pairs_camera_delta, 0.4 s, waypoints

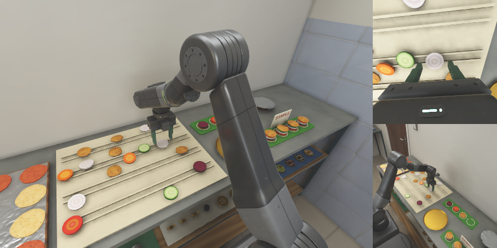R -106 64 825, -4 80 60, 87 -27 41, 66. Base. Camera 601, 3 -80 -60

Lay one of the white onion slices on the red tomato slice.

position x=+0 y=+18 z=+13 rotation rx=+0.3 ry=+0.1 rz=-0.2 grip=-6 | base forward=+0 left=+0 turn_left=+0.0
